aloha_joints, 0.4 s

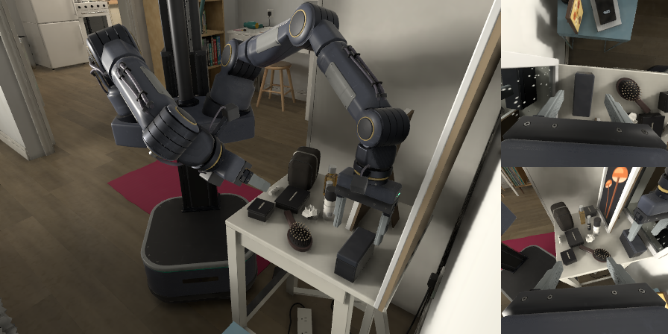R joints -23 81 -3 32 30 86 73, 544 173 827, -43 59 -68, 81 58 0, 84. L joints 18 61 -3 48 -12 62 120, 635 391 737, 7 -7 -99, -71 -71 0, 78. Torso joints 419. Camera 1126 122 1190, -86 8 -50, 10 99 -1
[0.317, 1.062, -0.051, 0.845, -0.216, 1.082, 2.092, 0.71, -0.393, 1.420, -0.053, 0.558, 0.530, 1.498, 1.279, 0.76, 0.419]

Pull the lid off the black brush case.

[0.336, 1.129, -0.056, 0.830, -0.212, 1.029, 2.075, 0.71, -0.393, 1.419, -0.053, 0.559, 0.530, 1.498, 1.279, 0.76, 0.419]
